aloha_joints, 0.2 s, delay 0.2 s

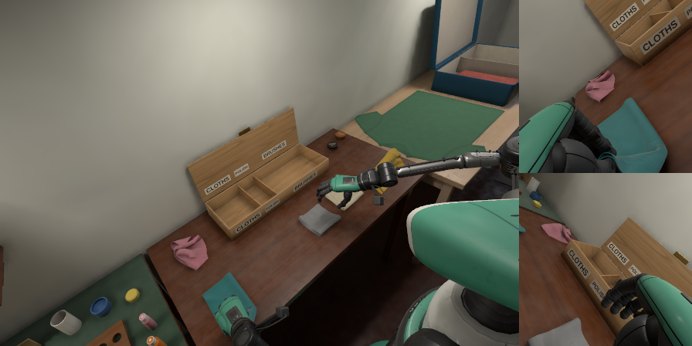R joints 116 79 -122 121 65 -18 23, 518 -200 944, 32 22 -92, 75 54 38, 60, tips 15 10 124, 21 84 125, 4 84 125, -13 85 122, -27 87 109. L joints 64 88 -82 133 17 -43 76, 467 277 873, 29 -2 -96, -96 6 -29, 0, tips 14 -37 125, 18 -51 126, 5 -48 126, -12 -47 122, -27 -49 109. Torso joints 237. Base. Camera 97 329 1692, 65 -40 -65, -62 -77 -15
[1.120, 1.539, -1.425, 2.323, 0.290, -0.757, 1.329, 0.00, 0.014, -0.037, 0.125, 0.018, -0.051, 0.126, 0.005, -0.048, 0.126, -0.012, -0.047, 0.122, -0.027, -0.049, 0.109, 2.021, 1.372, -2.129, 2.117, 1.133, -0.310, 0.399, 0.62, 0.015, 0.010, 0.124, 0.021, 0.084, 0.125, 0.004, 0.084, 0.125, -0.013, 0.085, 0.122, -0.027, 0.087, 0.109, 0.237, 0.000, 0.000, 0.000]

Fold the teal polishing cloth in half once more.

[1.274, 1.370, -1.309, 2.148, 0.873, -1.002, 0.926, 0.00, 0.017, -0.062, 0.115, 0.020, -0.036, 0.119, 0.005, -0.041, 0.121, -0.012, -0.047, 0.122, -0.028, -0.050, 0.109, 2.021, 1.372, -2.129, 2.117, 1.135, -0.309, 0.398, 0.62, 0.015, 0.009, 0.124, 0.021, 0.085, 0.125, 0.004, 0.085, 0.125, -0.013, 0.085, 0.122, -0.027, 0.087, 0.109, 0.237, 0.000, 0.000, 0.000]
